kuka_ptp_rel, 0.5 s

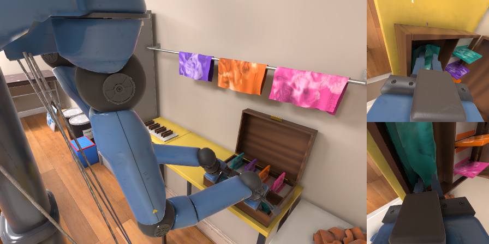R joints 11 3 90 11 -60 -109, 577 -276 36, 57 5 -82, 82 7 57, 20. L joints -42 20 67 -28 -64 144, 561 -92 35, 57 5 -82, 82 7 57, 20. Torso joints 795. Base. Camera -42 -568 693, 55 71 -44, 79 -61 1

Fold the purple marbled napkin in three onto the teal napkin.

R: PTP_REL {A1 0.89, A2 -2.89, A3 7.41, A4 0.10, A5 -4.59, A6 -0.03}
L: PTP_REL {A1 -1.66, A2 -2.80, A3 8.40, A4 0.46, A5 -5.73, A6 -1.19}
